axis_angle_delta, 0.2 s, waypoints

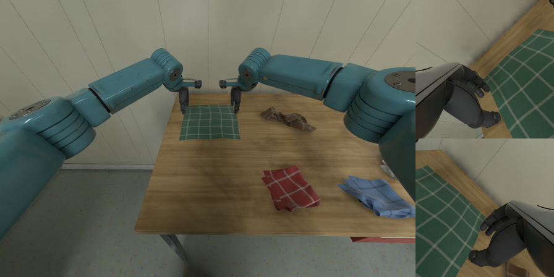R 743 -114 883, -1 0 -100, 100 0 -1, 43, tips 15 18 124, 21 76 125, 4 76 125. L 741 96 883, -1 -1 -100, -100 0 1, 43, tips 15 -18 125, 22 -76 125, 4 -76 126. Base. Head 0 45. Camera 210 0 1228, 71 0 -71, 0 -100 0

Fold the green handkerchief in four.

right position: 1.7 0.2 -2.4; rotation: -0.12 -0.99 0.05 0.5; gripper: 4.4; thumb: 0.0 0.0 0.0; index: 0.0 0.0 0.0; middle: 0.0 0.0 0.0
left position: 1.6 -0.7 -2.5; rotation: 0.00 -1.00 -0.02 0.5; gripper: 4.3; thumb: 0.0 0.0 0.0; index: 0.0 0.1 0.0
